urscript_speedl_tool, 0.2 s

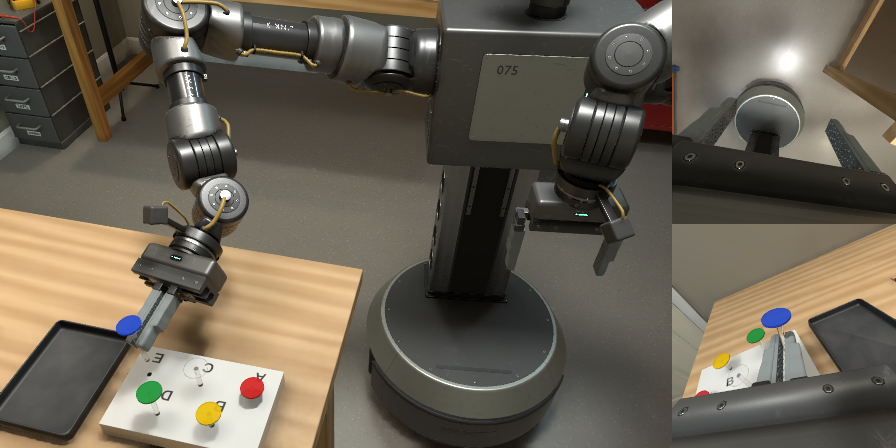R -245 565 435, -37 30 -88, -91 8 41, 5. L 304 546 551, 0 100 0, -100 0 9, 110. Camera 654, 0 65 76, 100 0 0

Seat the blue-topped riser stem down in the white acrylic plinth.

speedl(in_tool([-0.034, -0.005, 0.019, -0.02, 0.14, -0.31]), a=5) # right
rq_move(255) # right
speedl(in_tool([0.000, 0.000, 0.000, 0.00, 0.00, 0.00]), a=5) # left
rq_move(0) # left
